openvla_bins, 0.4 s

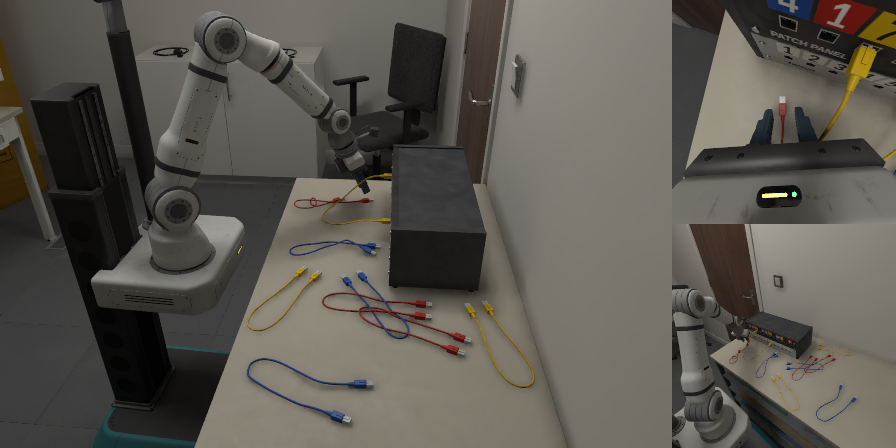R 79 -110 1535, 37 74 57, 29 49 -82, 30. Base. Camera 745, -1 -86 -51

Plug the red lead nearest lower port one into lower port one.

127 142 140 128 137 133 71 128 128 128
